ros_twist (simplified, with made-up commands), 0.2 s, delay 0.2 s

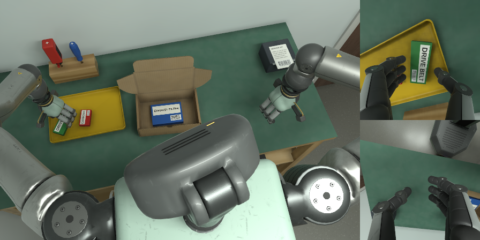R 408 -338 1025, 0 1 -100, -34 94 1, 36, tips 0 -28 145, 23 26 147, 0 26 147, -23 26 147. L 561 448 865, -2 -4 -100, 40 92 -4, 61, tips 0 40 145, 23 -38 147, 0 -39 146, -23 -38 147. Base. Camera -19 50 2004, 41 -5 -91, -13 -99 0

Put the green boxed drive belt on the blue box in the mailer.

right_twist: {linear: {x: 0.000, y: 0.000, z: 0.000}, angular: {x: 0.00, y: 0.00, z: 0.00}}
right_gripper: {position: 0.036}
right_thumb: {thumb_x: 0.000, thumb_y: 0.000, thumb_z: 0.000}
right_index: {index_x: 0.000, index_y: 0.000, index_z: 0.000}
right_middle: {middle_x: 0.000, middle_y: 0.000, middle_z: 0.000}
right_ring: {ring_x: 0.000, ring_y: 0.000, ring_z: 0.000}
left_twist: {linear: {x: 0.001, y: 0.002, z: -0.053}, angular: {x: 0.00, y: 0.00, z: 0.00}}
left_gripper: {position: 0.062}
left_thumb: {thumb_x: 0.000, thumb_y: 0.000, thumb_z: 0.000}
left_index: {index_x: 0.000, index_y: 0.000, index_z: 0.000}
left_middle: {middle_x: 0.000, middle_y: 0.000, middle_z: 0.000}
left_ring: {ring_x: 0.000, ring_y: 0.000, ring_z: 0.000}
cmd_vel: {linear: {x: 0.000, y: 0.000}, angular: {z: 0.00}}
